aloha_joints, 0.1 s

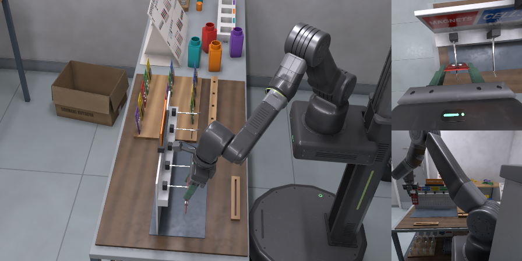R joints -54 51 64 -18 55 62, 538 467 201, 31 1 -95, 2 -100 0, 54. Torso joints 502. Base. Camera 491 1485 1375, 3 -73 -68, -100 -7 4
[-0.950, 0.885, 1.120, -0.306, 0.965, 1.084, 0.49, 0.502, 0.000, 0.000, 0.000]

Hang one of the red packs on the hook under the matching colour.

[-0.925, 0.916, 1.061, -0.298, 0.984, 1.050, 0.45, 0.502, 0.000, 0.000, 0.000]
